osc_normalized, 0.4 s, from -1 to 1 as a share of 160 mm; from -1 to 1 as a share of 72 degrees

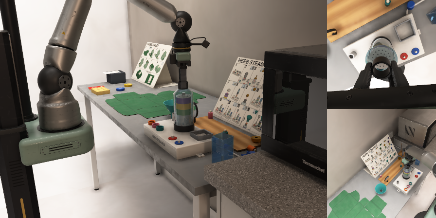R 476 -118 224, 0 0 -100, -37 -93 0, 37. Base. Camera -117 -1217 491, 40 87 -28, 90 -43 -4

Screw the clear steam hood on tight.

[0.000, 0.000, 0.000, 0.000, 0.000, -0.013, 0.15, 0.000, 0.000, 0.000]
